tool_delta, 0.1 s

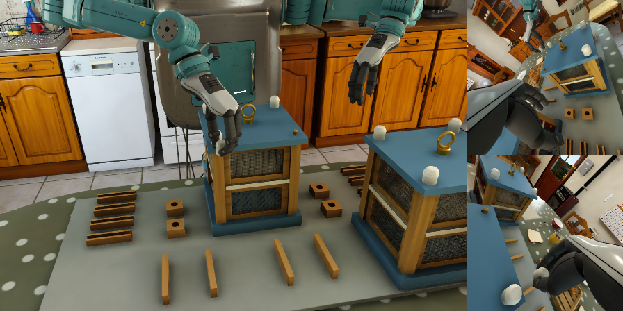R -30 326 639, -1 100 0, 65 1 -76, 15, tips 15 30 125, 21 60 126, 4 60 126. L 297 306 849, 0 100 0, 65 0 76, 59, tips 15 -10 124, 21 -84 125, 4 -84 125. Base. Camera 591, -1 48 88, 100 3 0

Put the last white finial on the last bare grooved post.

R550511482500501490486t501510497i499494498m500497499 L500500500500500500501t500500500i500500500m500500500
